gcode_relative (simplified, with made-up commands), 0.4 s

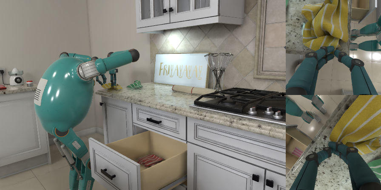R 375 24 974, 0 1 -100, 68 73 0, 0, tips 0 -2 144, 12 -5 144, -12 5 147. L 373 213 965, 1 -47 -88, -100 -9 3, 0, tips 0 10 146, 12 -5 147, -12 -5 147. Base. Camera -569 -1666 1242, 58 79 -19, 80 -60 -3

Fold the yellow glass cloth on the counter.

T1 G91 G1 X1.6 Y-6.9 Z10.9 A1.6 B0.0 C-2.3 S0.1
T2 G91 G1 X1.9 Y-3.7 Z12.5 A1.1 B0.0 C-0.5 S0.5
